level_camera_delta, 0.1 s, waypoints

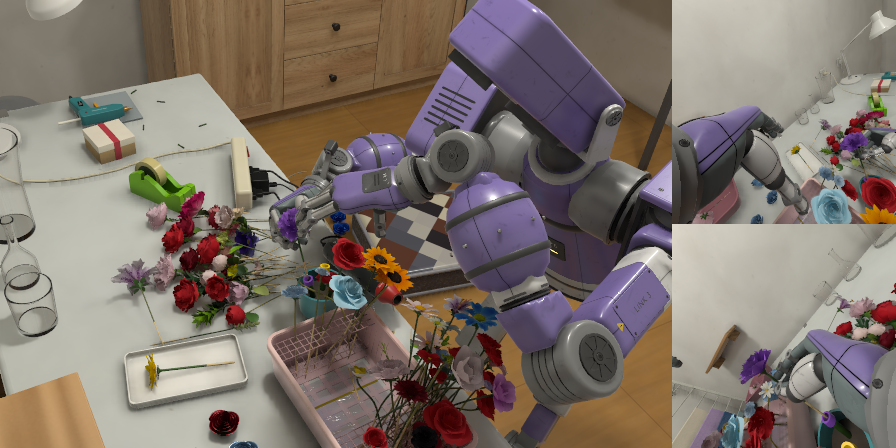R -19 860 1005, 22 4 -98, -97 15 -21, 1, tips 15 37 124, 24 54 125, 6 53 126, -10 41 64. L 49 686 839, -21 95 21, 98 20 6, 96, tips 15 12 123, 21 -106 124, 4 -106 125, -13 -107 122. Base. Camera 1737, 4 63 77, 100 -6 0

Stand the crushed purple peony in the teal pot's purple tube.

R505524502499499500499t500502499i500499500m500500499r500500500 L500500500501500500500 B500500500
